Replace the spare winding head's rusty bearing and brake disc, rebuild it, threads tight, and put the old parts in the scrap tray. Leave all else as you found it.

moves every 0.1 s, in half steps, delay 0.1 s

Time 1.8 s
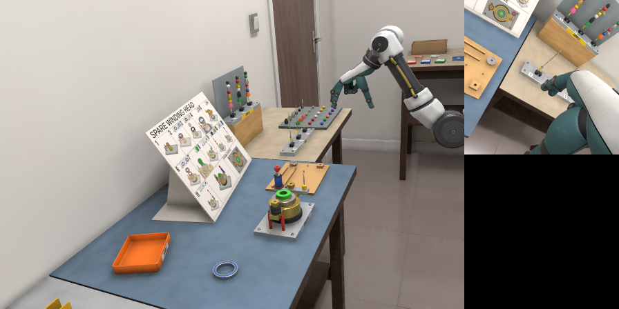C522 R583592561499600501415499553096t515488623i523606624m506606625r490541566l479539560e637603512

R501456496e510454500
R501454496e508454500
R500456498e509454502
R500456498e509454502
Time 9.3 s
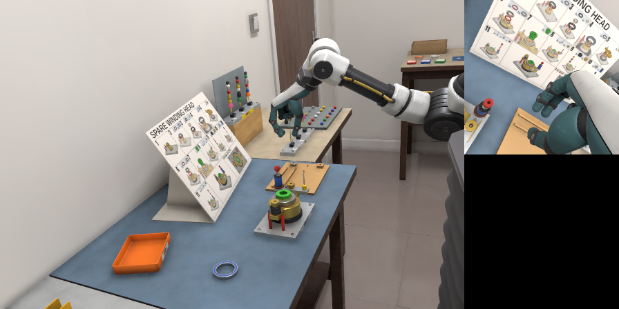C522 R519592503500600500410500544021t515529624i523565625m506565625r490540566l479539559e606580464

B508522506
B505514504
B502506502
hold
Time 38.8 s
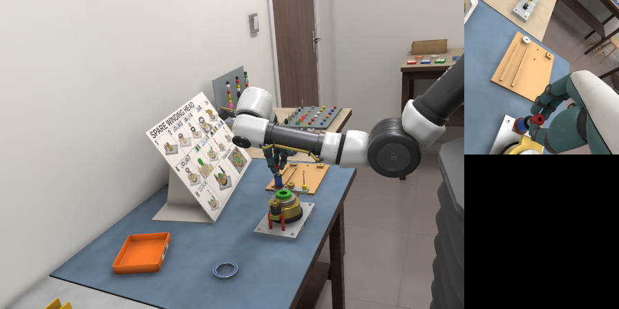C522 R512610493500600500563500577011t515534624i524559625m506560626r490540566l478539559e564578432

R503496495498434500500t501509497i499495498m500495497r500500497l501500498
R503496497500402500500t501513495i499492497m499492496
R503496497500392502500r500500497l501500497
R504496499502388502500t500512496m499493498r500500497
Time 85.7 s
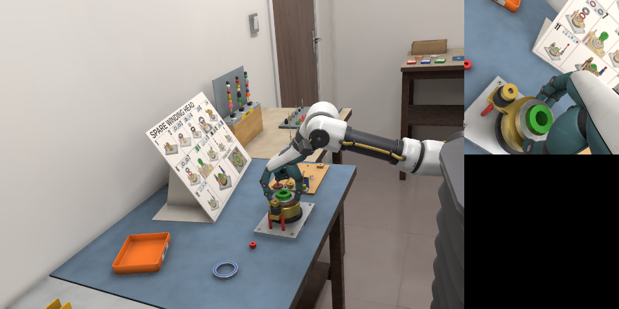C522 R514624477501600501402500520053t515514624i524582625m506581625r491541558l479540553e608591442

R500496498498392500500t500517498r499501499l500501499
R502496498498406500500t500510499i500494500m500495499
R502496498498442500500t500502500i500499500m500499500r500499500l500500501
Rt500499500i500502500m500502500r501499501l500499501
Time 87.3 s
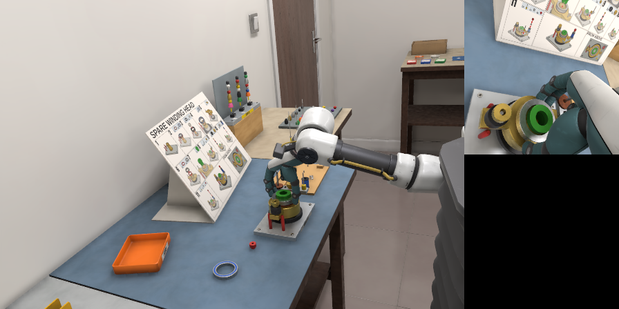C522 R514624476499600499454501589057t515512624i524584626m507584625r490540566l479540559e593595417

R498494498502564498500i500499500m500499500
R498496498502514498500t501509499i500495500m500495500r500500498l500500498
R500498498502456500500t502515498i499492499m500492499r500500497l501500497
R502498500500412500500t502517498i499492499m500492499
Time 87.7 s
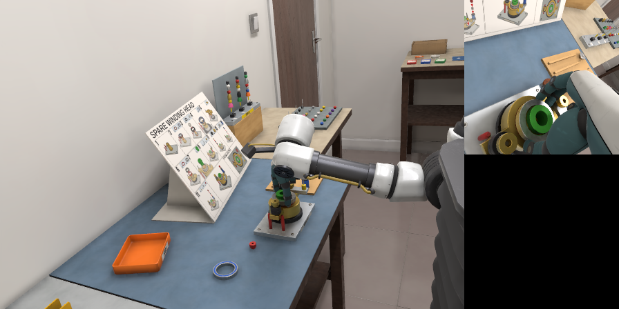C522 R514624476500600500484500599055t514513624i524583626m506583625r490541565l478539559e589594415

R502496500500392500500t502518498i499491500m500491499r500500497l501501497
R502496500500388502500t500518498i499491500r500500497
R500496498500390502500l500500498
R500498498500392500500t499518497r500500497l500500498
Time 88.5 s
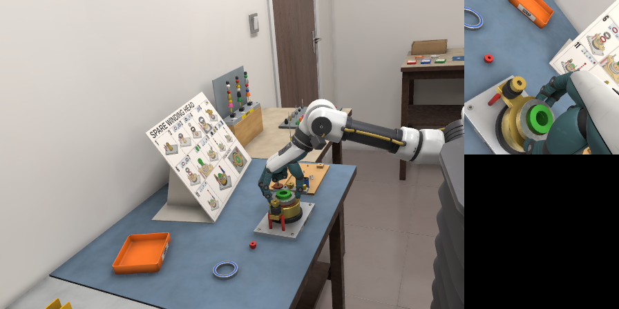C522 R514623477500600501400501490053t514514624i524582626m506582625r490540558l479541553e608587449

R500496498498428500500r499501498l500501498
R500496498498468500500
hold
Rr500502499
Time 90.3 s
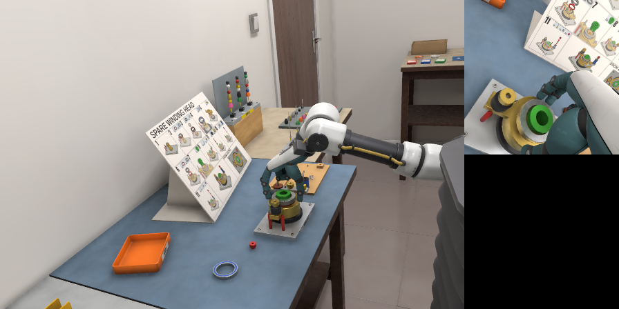C522 R514624476500600499425500566059t515510624i524584626m506583625r490540564l479539559e600595423

R500498498502612498500t501500500i500501500m500499500r500500501
R501496496502598498500t502507499i499500499m500496499r500500499l500500499
R499496496502558498500t502514498i499496499m500493498r500500497l500500497
R500496498502508500500t502517498i499492499m500490498
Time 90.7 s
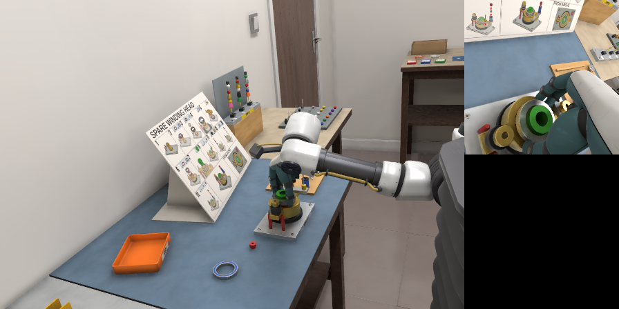C522 R514623476499600500486500599055t515513624i524583625m506582626r490540565l479539559e586593415

R502496500500450500500r500500497l501501497
R502496500500410500500t502518498i499491500m500489498r500500497l501501498
R502496500502392500500t501518498l501501498
R502496498502388500500r500500497l500500498
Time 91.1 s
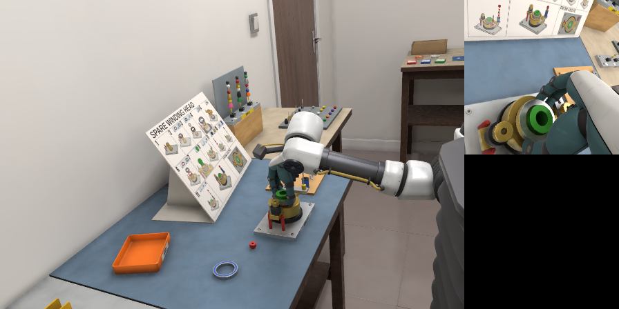C522 R514624476500600500450500586054t516513624i524582626m506581625r490540561l479540555e597595420

R500496498500388500500
R500496498498392500500t499518498r500501497l500500498
R500496498498392502500
R502496498498392500500
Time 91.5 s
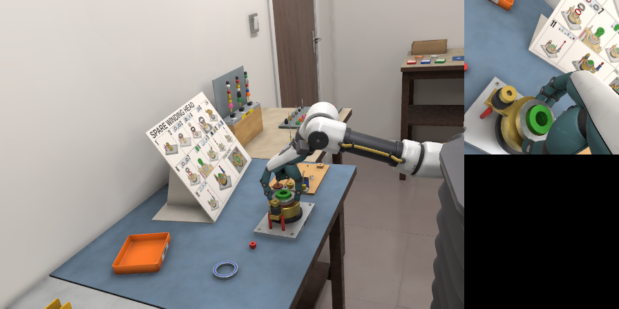C522 R514623477501600500403501526054t516513624i523581626m506581625r490541558l479540553e608591440

R502496498500392500500t500518497i500492499r499501499l500501498
R500496498498398500500t500514498i500494499m500492498l500501499
R500496498498432500500t500505500i500498500m500497500r500501500l500500501
R500496498498470500500t500499500i500501500m500501500r501499501l500499501
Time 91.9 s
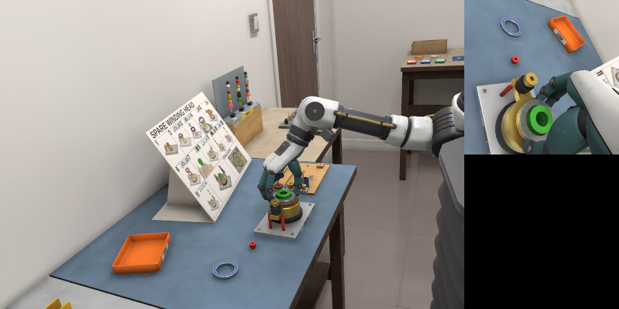C522 R514623477500600500411500455054t515513624i524581625m506581625r490542557l478541552e604584454

R502496498t500497500i500503500m500503500
R502496498500508500500t500496500i500505500m500505500
R502498498500548500500t500494500i500506500m500506500r499500503l501499503
R502498498500586500500t500496500i500503500m500503500r499500504l501499504
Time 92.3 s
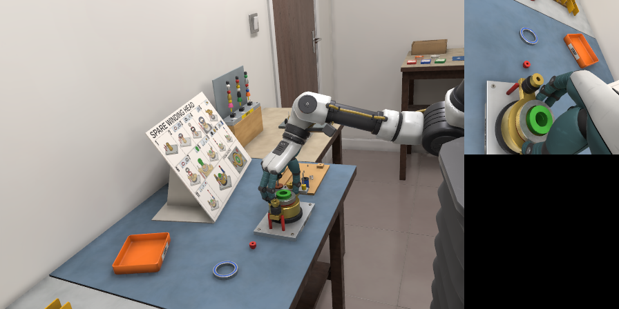C522 R514623477500600500411500455062t515509625i524586626m506585626r491541558l478540553e606585453

R501498496500604500500l500499503
R499496496500608502500t500501500r500500502l500500502
R499496496502608500500t500501500r500500502l500500502
R500496498502608500500t500503500i500497500m500496500r500500504l501500503
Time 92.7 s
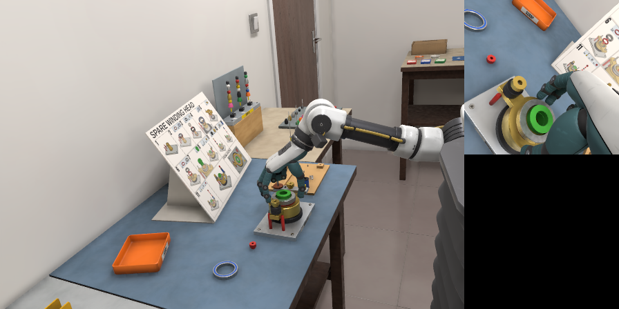C522 R514623476500600499403500525067t515506625i524588626m506587626r490540562l478539557e607593436

R500498498502610500500t500502500
R500500498502610498500t500506500
R497498497502612498500t500507500i500495500m500495500
R497496497502612498500t500504500m500495500
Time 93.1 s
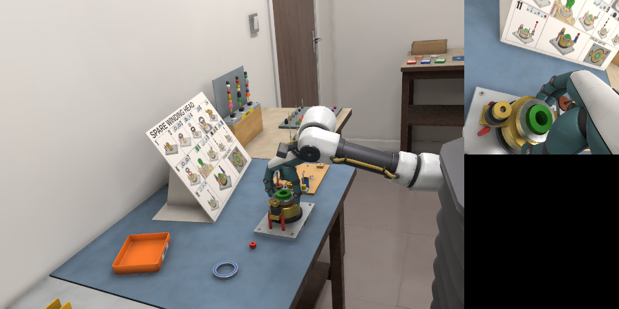C522 R514624476500600499449501586059t515510625i524585626m506584626r490540566l479539559e593595418

R500496498502576500500t500499500i500495500m500499500
R500496498502530500500t501504500i499498500m500498499
R502496498502470500500t501512499i499496500m500494499r500500498l500500498
R503496497502422500500t502519497i499494499m500492498r500500497
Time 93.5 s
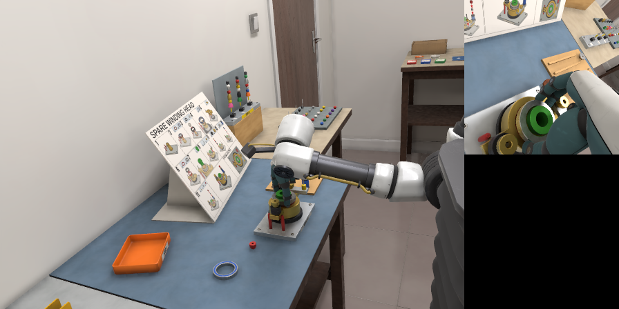C522 R514623476500600500487500599056t515512625i524582626m506582625r490540566l479539559e588594415

R504496499500396500500i499493499l501500497
R502496500500390500500t500518497i499491499m500490498r500500497
R500496500500390500500t498517497i499490499r500500497l501501497
R500494498500390500500
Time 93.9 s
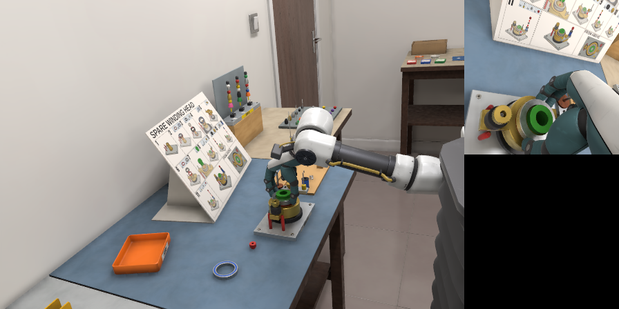C522 R514624476500600500425500566053t517514624i524582625m505582625r490540562l479539556e603595428

R500494498500392500500m501490498r500500497l500500498
R500496500500394502500l500500498
R500496500498392502500
R502494500498390500500i499492499r500501498l500501498
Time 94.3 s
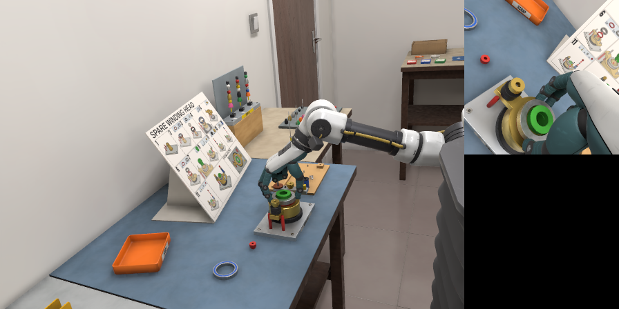C522 R514624476500600501400500496053t516514624i524581625m506582625r490540559l479540553e608588448

R500494500498416500500
R500494498498458500500
Rr499501499l500501499
hold
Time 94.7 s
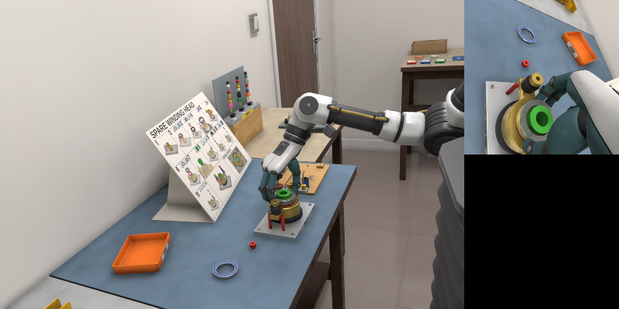C522 R514624477500600500413500451053t515513624i524581625m506582625r490541557l479541552e604584454

hold
Rt500518498r500501499
hold
hold
R500492498
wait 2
R500494498500498502500t500513499i499494500m500493499
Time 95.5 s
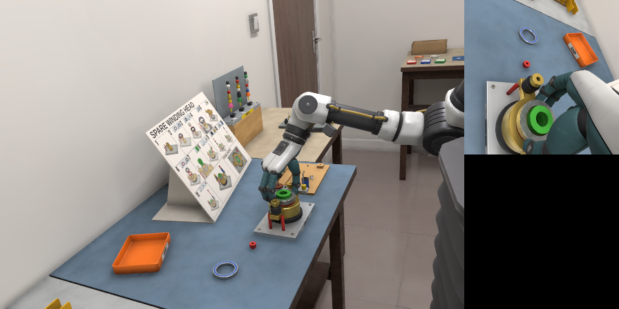C522 R514623477500600500413500451053t515513624i524581625m506582625r490542556l478541551e604584454

Rt500504500i500498500m500498500
Rt500499500i500501500m500501500
R500494498500508500500t500497500i500504500m500503500
R502496498500546500500t499494500i500506500m500506500r500500501
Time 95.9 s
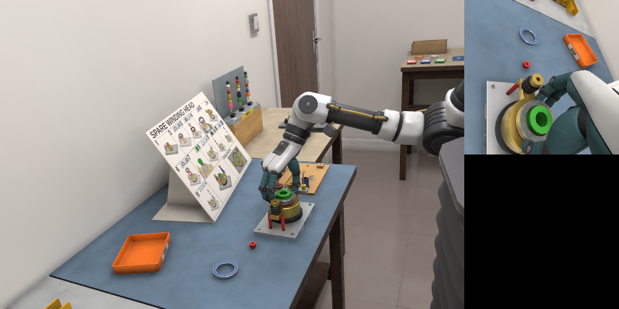C522 R514623477500600500413500451056t516511625i524582625m506583625r490542556l478541551e604584454

R503498497500586498500t499494500i500506500m500505500r500498503l501498503
R503498495500604500500t500496500i500502500m500502500r500498506l500498505
R501496496502606500500t500499500r500499504l500499504
R501498496502608500500r500500503l500500502
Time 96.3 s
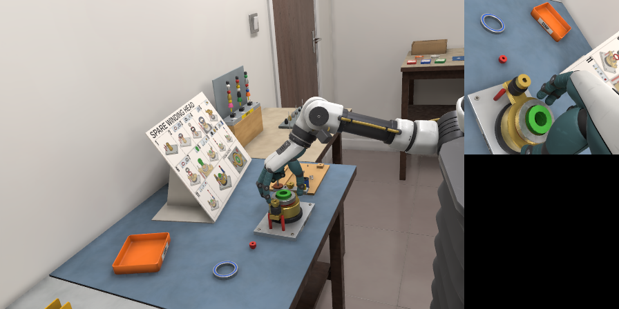C522 R514623477500600500400500506067t515506625i524588625m506587625r490540560l478539555e608591441

R499498496502608500500t500503500i500496500m500496500r500500505l501500504
R500500498502610500500t500511500i500489500m500489500
R500500498502612498500m500494500
R500500498502614498500t500502500i499499500m500499500
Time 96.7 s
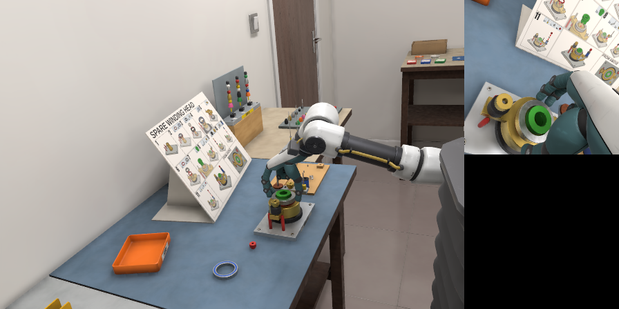C522 R514623477499600500433500574056t515511625i524582626m506581626r490540565l479539559e597595421

R501500496502612498500t501507500i499498500m500498499r500500498l500500498
R501498496502576500500t502514498i499495499m500494498r500500497
Rt502515498i499493499l501500497
R502498498500472498500t503517498i499489499m500490498r500500497
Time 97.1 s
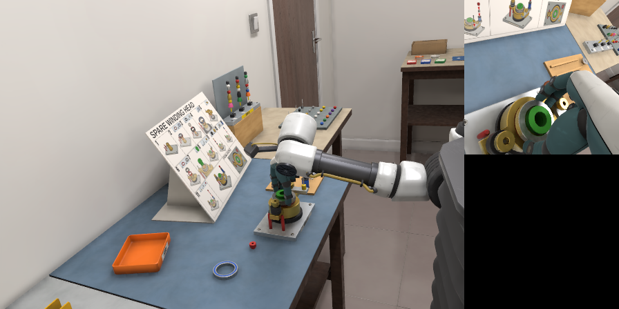C522 R514623476499600500489500599054t514513624i524582625m506581625r490540564l479539557e586593415

R502498498500422498500m500489498r500500497l501501498
R502498498500394500500l500500498
R502498498500388500500t501518497r500500497l500500498
R502498498500390500500m500491498l500500498
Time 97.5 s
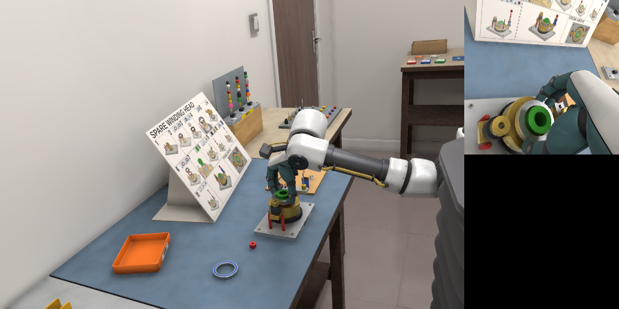C522 R514623477500600500439500579053t516513624i524581625m506580625r490540561l479540555e599595423

R501498496500392500500
R501498496500394500500t499518498r500501498l500501498
R501498496498394500500
R502498498498392500500
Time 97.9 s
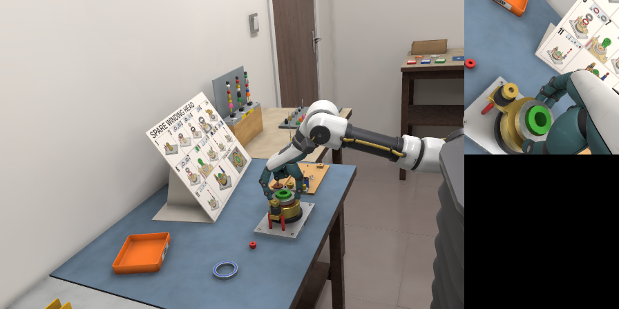C522 R514623477500600501401500515053t515513624i524581625m506580625r490541558l479540552e609590443

R502498498498390500500t502517498m500491499r500501499
R502496498498416500500t501508500i500496500m500496500
R502496498498456500500t500499500i500501500m500501500r500500501
R502498498t500498500i500503500m500502500r500499501
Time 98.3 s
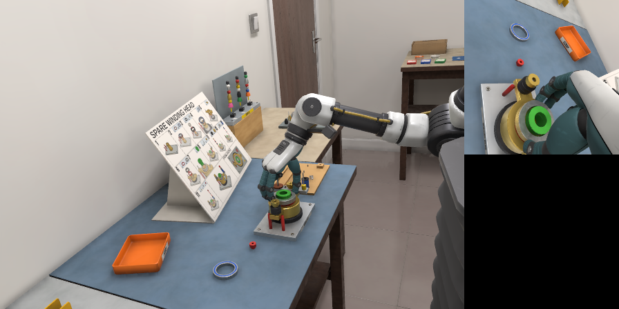C522 R514623477499600500412500452054t514512625i524581625m506581626r490542557l478541552e604584455

R502498498500500498500t500496500i500505500m500504500
R502498498500530498500t500495500i500506500m500506500r500500502l500499502
R502498498500572500500i500504500r500500504l500499503
R502498498500600500500i500501500r500499503
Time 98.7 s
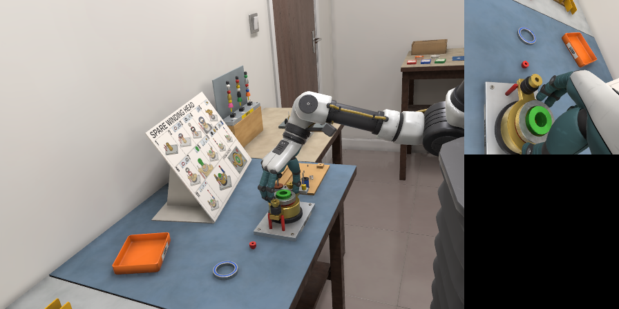C522 R514623477500600500407500462065t514507625i524587625m506586625r491541559l478540553e607586452

R502496498500608500500t501500500r500500502l501499505
R499494496502610500500r500500502
R497496497502608500500l500500504
R497498497502608500500t500510500i500490500m500489500r499500504l500500502
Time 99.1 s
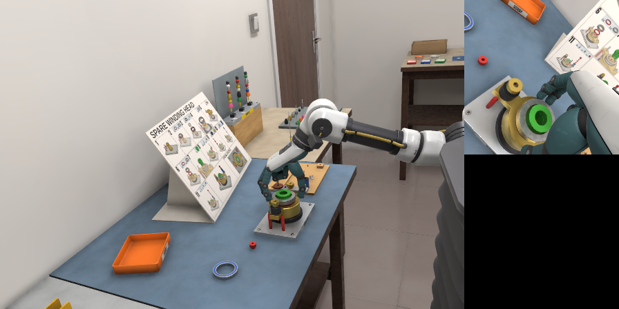C522 R514623476500600499407500537066t515506624i524587625m506588625r491541563l479539558e605594432

R500498498502610500500t500504500i500498500m500498500
R500496498502612500500i500498500m500497500
R500496498502612498500t500499500i499500500r500500501
R500496498502592498500t500507499i499495499m500495499r500500499l500500499
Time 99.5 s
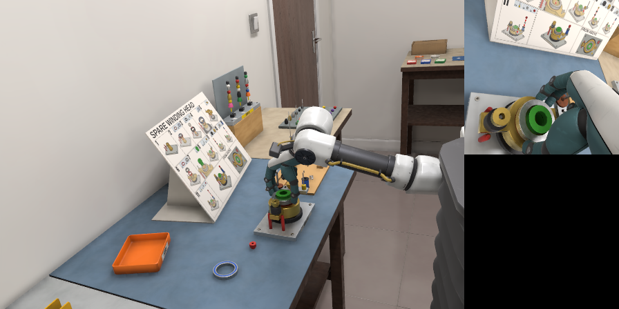C522 R514623476499600499460501592058t515511625i524584626m506584626r490540566l479539559e591595417

R500496498503550497500t501514499i499492500m500492499r500500497l501500497
R500498498502496498500t501517498i499491499m500491498
R502496498500440500500r500500497l501501497
R502496498500404500500t502518498i500490499m500491498r500500497l501500497
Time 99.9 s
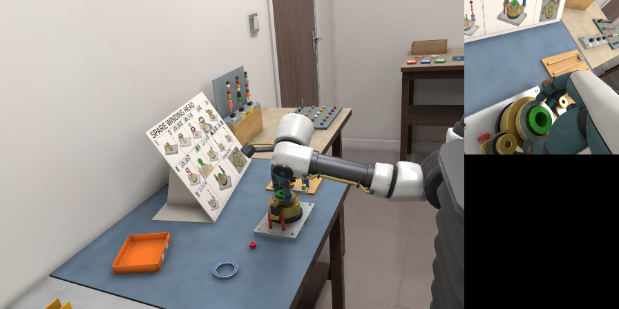C522 R514623476500600500480500598054t515513624i523581625m506581625r490540563l479539557e590594416

R502496500500390500500l500500498
R502496498500388502500r500500497l500500498
R502496498500390502500
R502496498500392502500t499517497r500501497l500501498
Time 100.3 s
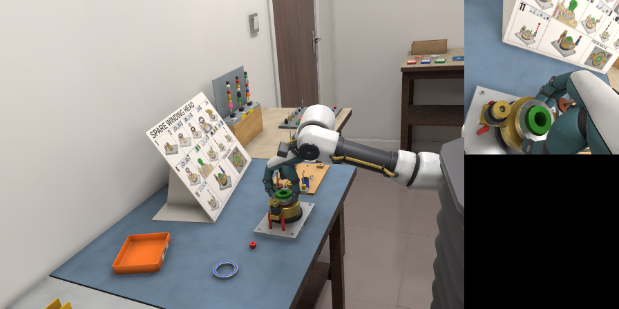C522 R514623477500600500418500557053t516513624i524581625m506581625r490540560l479539554e605594431

R500496498500392500500
R500496498500392500500
R500496498498392500500t500517498r500501498l500501499
R502496498498402500500
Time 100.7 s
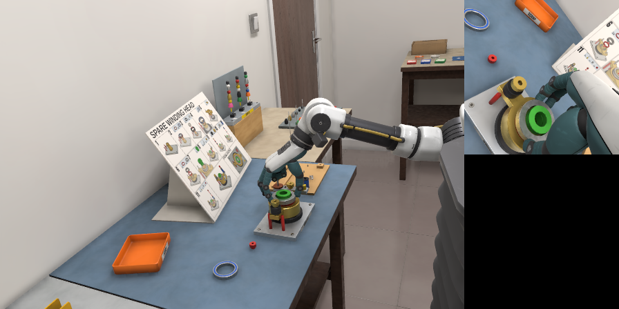C522 R514623477501600501401501485053t515513624i524581625m506581625r490541557l478540552e607587450

R502496498498440502500
R502496498498478500500t501517498m501491499r500502499l500501499
hold
R502496498500500500500
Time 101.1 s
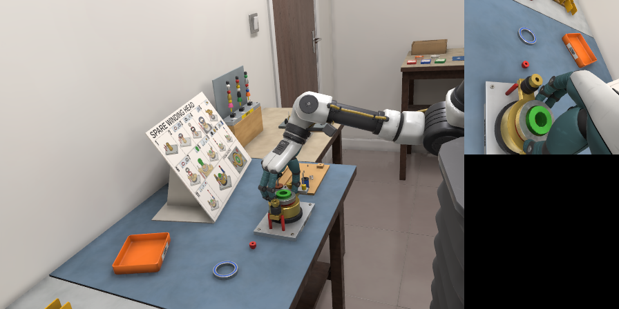C522 R514623477500600500413500451053t514513624i524581625m506581625r490543556l478542551e604584455

Rt502516498i498492499m500492498
R502496498500498500500t501507500i499496500m500496500
Rt500499500i500501500m500501500
R500498498t500497500i501502500m500503500
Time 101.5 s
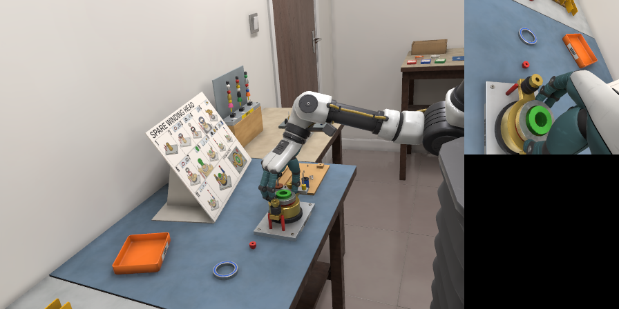C522 R514623477500600500413500450054t514513624i524582625m506582626r490543556l478542551e604584455

R502498498500502500500t500496500i500504500m500504500
R502498498500534500500t500494500i500506500m500506500r500498503l501498502
R502498498500576500500i499504500m500503500r500499503l500499502
R501498496500602500500t501498500r500498506l501498505
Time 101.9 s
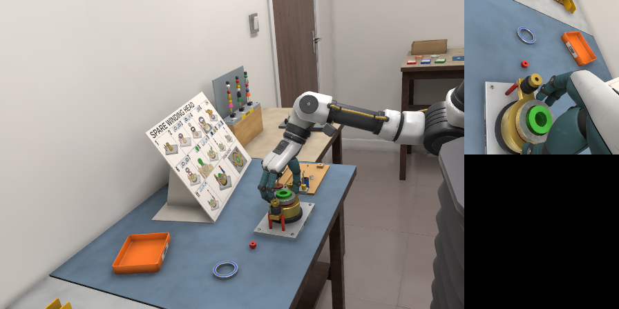C522 R514623477500600500406500465065t514507624i524587625m506587626r490542557l478541552e608586451

R499494496502606502500r500499503l500499503
R499494496502608502500r500497504l501498503
R497496497502608500500r500498503l501499503
R498498498502608500500t500511500i500489500m500489500r500500505l501500504
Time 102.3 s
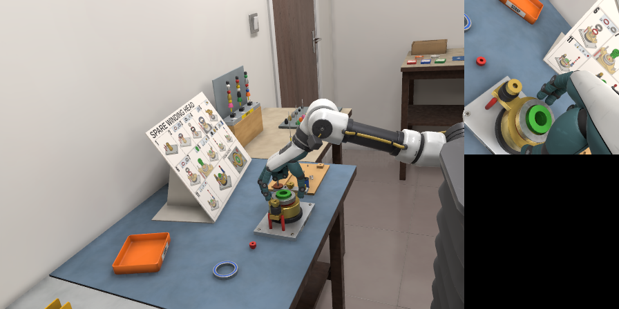C522 R514623476500600499408500538066t515506624i524588625m506587626r490540562l479539556e605594432

R498498498502612500500t500505500i500498500m500498499r500501503
R500498498502612498500i500497500m500497500
R499498496500612498500t501502500i500499500m500498500
R497496497502588500500t501509499i500494499m500493499r500500498l500500499
